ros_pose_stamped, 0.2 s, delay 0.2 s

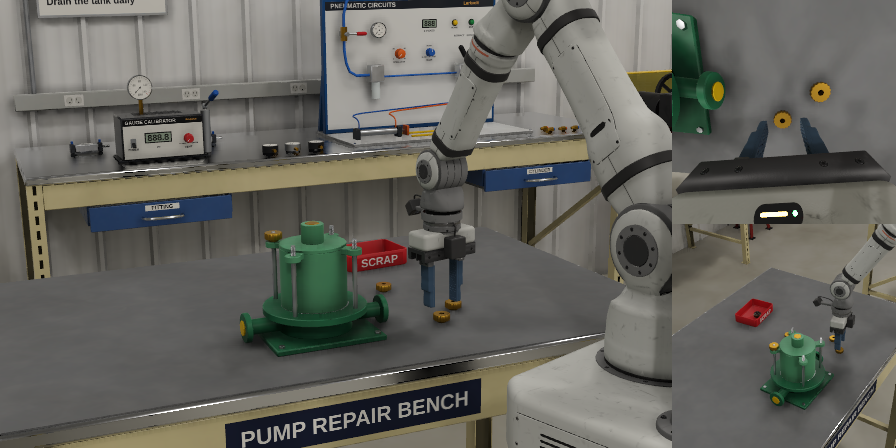R 522 -74 45, -1 0 -100, -13 -99 0, 46. Camera -557 1069 544, 74 -63 -23, -65 -76 -2
pose: {position: {x: 0.5219, y: -0.0744, z: 0.0446}, orientation: {x: 0.998, y: -0.063, z: -0.004, w: 0.001}}
gripper: {position: 0.0461}

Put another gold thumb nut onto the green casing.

pose: {position: {x: 0.5213, y: -0.0729, z: 0.0380}, orientation: {x: 0.998, y: -0.064, z: 0.002, w: 0.001}}
